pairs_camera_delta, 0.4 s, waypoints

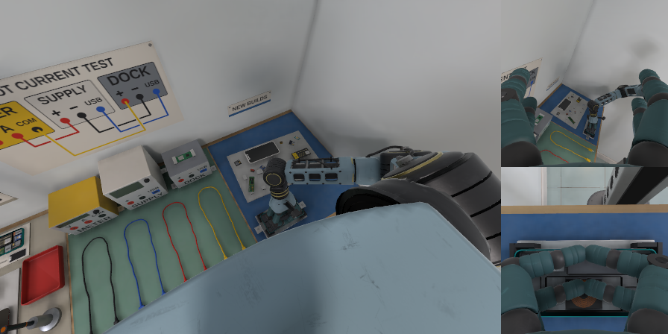R 127 193 693, 23 80 55, -88 42 -24, 0, tips 19 -5 109, 19 7 109, -19 6 105, -19 -6 105. L -453 -65 117, 73 -56 40, 65 36 -67, 112, tips 19 66 131, 19 -66 131, -19 -66 131, -19 66 131. Base. Head -28 60. Camera 721, 0 -50 -87

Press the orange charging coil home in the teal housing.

R: position x=+1 y=+5 z=+9 rotation rx=-0.9 ry=+0.4 rz=-0.3 thumb thumb_x=+0 thumb_y=+1 thumb_z=-1 index index_x=+0 index_y=-2 index_z=-2 middle middle_x=+0 middle_y=+0 middle_z=+3 ring ring_x=+0 ring_y=+1 ring_z=+3 | L: position x=+0 y=-2 z=+1 rotation rx=-0.1 ry=-0.1 rz=+0.0 | base forward=+0 left=+0 turn_left=+0.0
